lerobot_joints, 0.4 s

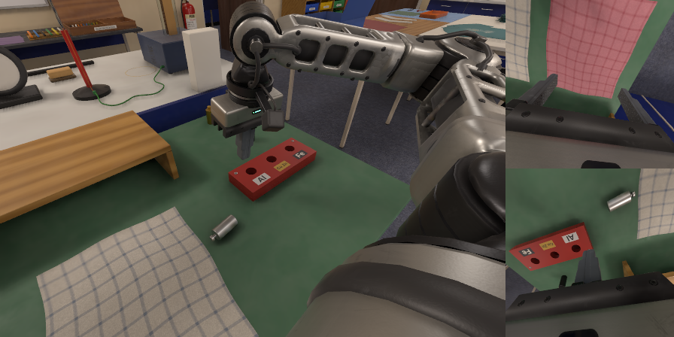R joints 94 74 -80 124 -89 95 -122, 375 -298 133, 15 -2 -99, 13 99 0, 0. L joints 110 66 -95 116 103 -98 50, 377 281 160, 0 0 -100, 0 100 0, 110. Torso joints 323. Base. Head -44 41. Camera 101 -59 404, 54 -52 -65, -69 -72 0
{"right_j1.pos": 93.5, "right_j2.pos": 74.0, "right_j3.pos": -80.4, "right_j4.pos": 124.3, "right_j5.pos": -89.2, "right_j6.pos": 95.4, "right_j7.pos": -122.3, "right_grip.pos": 0, "left_j1.pos": 110.0, "left_j2.pos": 66.5, "left_j3.pos": -95.1, "left_j4.pos": 115.9, "left_j5.pos": 103.0, "left_j6.pos": -98.4, "left_j7.pos": 50.1, "left_grip.pos": 100, "t1.pos": 322.7, "forward.pos": 0.0, "left.pos": 0.0, "turn_left.pos": 0.0, "pan.pos": -43.9, "tilt.pos": 40.9}

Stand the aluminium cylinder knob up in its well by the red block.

{"right_j1.pos": 93.4, "right_j2.pos": 72.8, "right_j3.pos": -80.6, "right_j4.pos": 126.0, "right_j5.pos": -90.8, "right_j6.pos": 96.0, "right_j7.pos": -115.8, "right_grip.pos": 14, "left_j1.pos": 110.0, "left_j2.pos": 66.5, "left_j3.pos": -95.1, "left_j4.pos": 115.9, "left_j5.pos": 103.0, "left_j6.pos": -98.4, "left_j7.pos": 50.0, "left_grip.pos": 100, "t1.pos": 322.7, "forward.pos": -0.2, "left.pos": 0.0, "turn_left.pos": 0.0, "pan.pos": -43.8, "tilt.pos": 40.9}
